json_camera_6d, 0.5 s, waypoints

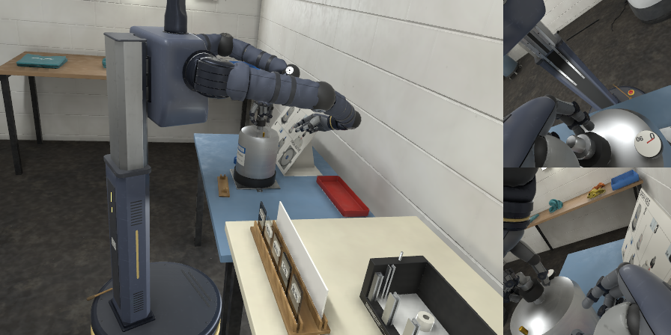R 185 -160 1611, -91 39 14, -4 -42 91, 16, tips 15 25 124, 16 68 126, 6 44 74, -10 40 66, -21 39 60. L 40 -195 1645, -10 90 42, 86 -13 49, 51, tips 15 -14 125, 24 -80 126, 6 -80 126, -10 -41 61, -22 -40 55. Base. Camera 1502, 10 -90 -42
{"right": {"position": [0.185, -0.160, 1.611], "rotation": [-0.413, -0.819, -0.398, -0.036, -0.422, 0.906], "gripper": 0.016, "thumb": [0.015, 0.025, 0.124], "index": [0.016, 0.068, 0.126], "middle": [0.006, 0.044, 0.074], "ring": [-0.010, 0.040, 0.066], "little": [-0.021, 0.039, 0.060]}, "left": {"position": [0.040, -0.195, 1.645], "rotation": [-0.495, -0.417, 0.762, 0.863, -0.132, 0.488], "gripper": 0.051, "thumb": [0.015, -0.014, 0.125], "index": [0.024, -0.080, 0.126], "middle": [0.006, -0.080, 0.126], "ring": [-0.010, -0.041, 0.061], "little": [-0.022, -0.040, 0.055]}, "base": [0.000, 0.000, 0.000]}

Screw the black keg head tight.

{"right": {"position": [0.185, -0.161, 1.610], "rotation": [-0.414, -0.819, -0.398, -0.036, -0.423, 0.906], "gripper": 0.015, "thumb": [0.015, 0.025, 0.124], "index": [0.016, 0.067, 0.125], "middle": [0.006, 0.044, 0.074], "ring": [-0.010, 0.040, 0.066], "little": [-0.021, 0.039, 0.059]}, "left": {"position": [0.040, -0.195, 1.645], "rotation": [-0.995, -0.081, -0.059, -0.020, -0.424, 0.906], "gripper": 0.049, "thumb": [0.015, -0.015, 0.125], "index": [0.024, -0.080, 0.126], "middle": [0.006, -0.079, 0.126], "ring": [-0.010, -0.040, 0.066], "little": [-0.022, -0.040, 0.059]}, "base": [0.000, 0.000, 0.000]}
